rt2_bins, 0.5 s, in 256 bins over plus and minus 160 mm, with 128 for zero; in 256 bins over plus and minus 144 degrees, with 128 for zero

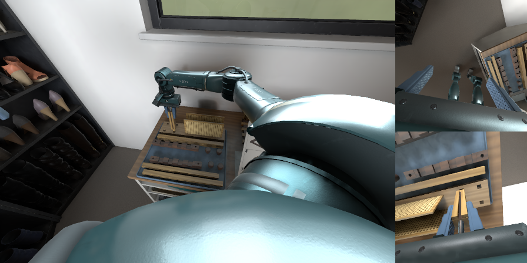R 582 -311 159, 0 0 -100, 79 61 0, 24. L 527 169 436, 0 0 -100, 0 -100 0, 110. Base. Head -42 47. Camera 89 -53 611, 51 -46 -73, -67 -74 0

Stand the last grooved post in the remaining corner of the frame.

0 94 104 221 128 128 114 254 128 128 128 128 128 128 0 128 128 128 128 128
